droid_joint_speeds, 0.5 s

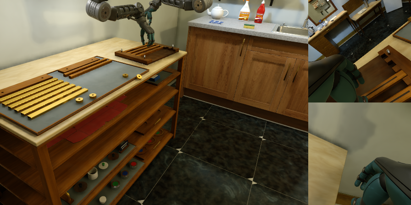R joints -31 16 3 126 11 -58 8, 364 -292 974, 0 0 -100, 100 0 0, 26, tips 15 27 124, 24 67 125, 6 67 125, -10 40 66. L joints 9 10 -73 97 -133 93 87, 110 -66 906, 3 2 -100, 98 21 4, 26, tips 14 -26 124, 23 -66 125, 5 -66 124, -10 -40 66. Torso joints 579. Base. Camera -983 887 1295, 62 -60 -50, -67 -74 5

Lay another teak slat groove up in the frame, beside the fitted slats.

[0.00, 0.00, 0.00, 0.00, 0.00, 0.00, 0.00, 0.73, 0.000, 0.000, 0.000, 0.000, 0.000, 0.000, 0.000, 0.000, 0.000, 0.000, 0.000, 0.000, -0.14, 0.72, 0.13, 0.51, 0.14, -0.14, -0.16, 0.73, 0.002, -0.002, 0.000, 0.000, 0.000, 0.000, 0.000, 0.000, 0.000, 0.000, 0.000, 0.000, 0.000, 0.000, 0.000, 0.000]
